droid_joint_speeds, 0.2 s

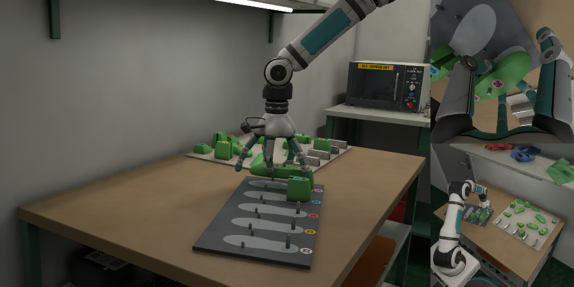R joints -27 50 84 2 48 104, 602 284 55, -3 1 -100, 21 -98 -2, 56, tips 0 -35 147, 89 -29 145, 21 28 146, -23 31 146, -89 -29 145. Torso joints 743. Base. Camera 135 1314 385, 52 -82 -23, -84 -54 3

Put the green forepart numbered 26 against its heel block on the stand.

[0.00, 0.13, -0.02, 0.00, -0.12, 0.00, 0.74, 0.000, 0.000, 0.000, 0.000, 0.000, 0.000, 0.000, 0.000, 0.000, 0.000, 0.000, 0.000, 0.000, 0.000, 0.000, 0.000, 0.000, 0.000, 0.00]
